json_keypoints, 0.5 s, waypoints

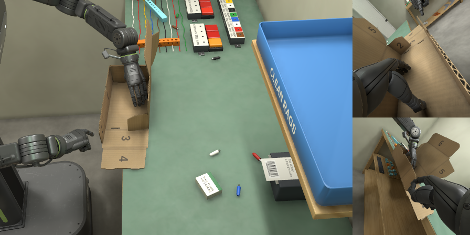R 312 -283 905, 21 18 -96, 75 60 28, 0, tips 28 66 79, 24 92 102, 5 34 54, -8 31 50, -18 32 46. L 490 -40 873, 1 -3 -100, -13 99 -3, 81, tips 13 8 102, 18 -89 104, 3 -90 105, -11 -90 102, -23 -88 86. Base. Camera 454 -1079 1835, 13 68 -72, 98 -18 0
{"right": {"points": [286.6, -304.6, 1020.5, 304.7, -289.4, 902.4, 319.7, -277.3, 907.9], "thumb": [27.9, 65.8, 79.3], "index": [23.9, 92.0, 102.3], "middle": [4.7, 33.7, 53.6], "ring": [-8.0, 31.2, 49.8], "little": [-18.4, 31.9, 46.2]}, "left": {"points": [488.6, -36.0, 992.9, 483.1, 10.3, 871.4, 496.5, -89.3, 874.5], "thumb": [12.8, 8.4, 102.0], "index": [17.6, -89.3, 103.8], "middle": [2.7, -90.4, 105.3], "ring": [-10.7, -89.7, 102.4], "little": [-23.2, -87.6, 85.9]}, "base": [0.0, 0.0, 0.000]}

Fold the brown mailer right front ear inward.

{"right": {"points": [347.4, -290.8, 980.9, 367.3, -272.5, 863.6, 381.4, -259.7, 869.7], "thumb": [27.9, 65.8, 79.8], "index": [24.3, 91.5, 102.5], "middle": [4.6, 33.5, 54.3], "ring": [-7.8, 31.6, 49.9], "little": [-18.3, 31.3, 46.3]}, "left": {"points": [488.6, -35.0, 985.4, 482.4, 11.1, 863.9, 496.0, -88.5, 867.0], "thumb": [16.3, 6.6, 103.2], "index": [17.6, -90.0, 103.9], "middle": [3.1, -87.0, 106.5], "ring": [-10.7, -89.9, 102.3], "little": [-23.3, -87.1, 86.2]}, "base": [0.1, 0.0, 0.000]}
